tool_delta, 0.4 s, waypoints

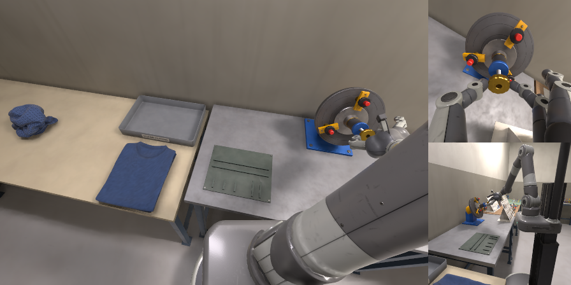R 564 558 437, 28 60 75, 89 -45 2, 43, tips 0 -35 176, 30 95 176, 0 31 178, -30 95 176. Base. Head 0 54. Camera 1694, 0 81 59, 100 0 0

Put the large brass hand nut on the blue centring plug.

R503499505499502499486t500513497i500500500m500479494r500500500 B500500500
